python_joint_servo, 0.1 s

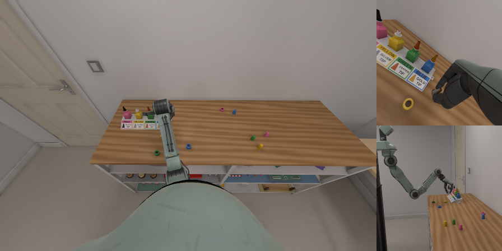R joints -20 26 109 -10 -100 11, 652 189 132, -1 0 -100, 100 6 -1, 3, tips 19 40 148, 21 70 150, 8 54 76, -13 52 67. Torso joints 663. Base. Head 5 50. Camera 107 6 758, 64 5 -77, 8 -100 0
arm.servo_j([-0.345, 0.455, 1.903, -0.171, -1.740, 0.200])
arm.gripper.move(0.003)
arm.move_thumb(0.019, 0.040, 0.148)
arm.move_index(0.021, 0.070, 0.150)
arm.move_middle(0.008, 0.054, 0.076)
arm.move_ring(-0.013, 0.052, 0.067)
torso.move(0.663)
base.move(0.000, 0.000, 0.000)
head.move(0.080, 0.879)

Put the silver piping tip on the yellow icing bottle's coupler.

arm.servo_j([-0.405, 0.533, 1.799, -0.177, -1.707, 0.210])
arm.gripper.move(0.000)
arm.move_thumb(0.020, 0.049, 0.146)
arm.move_index(0.022, 0.061, 0.147)
arm.move_middle(0.008, 0.053, 0.077)
arm.move_ring(-0.013, 0.051, 0.068)
head.move(0.082, 0.880)
